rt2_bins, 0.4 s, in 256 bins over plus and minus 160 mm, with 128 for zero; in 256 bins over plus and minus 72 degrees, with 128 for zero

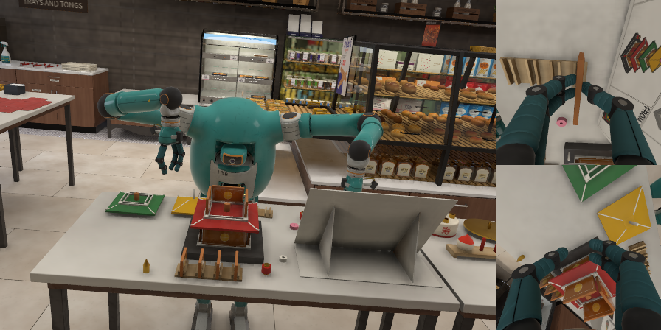R 473 -232 213, 0 0 -100, -85 53 0, 31, tips 0 -24 145, 12 23 146, -12 24 146. L 500 392 89, 0 0 -100, 100 -4 0, 3, tips 0 11 145, 12 -9 147, -12 -10 147. Base. Camera 1758 -86 678, -94 8 -32, 6 99 8

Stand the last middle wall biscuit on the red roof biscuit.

0 128 128 128 128 128 128 192 128 128 128 128 128 128 128 128 128 121 143 175 128 129 147 255 128 128 128 128 128 128 128 128 128 128 128 128
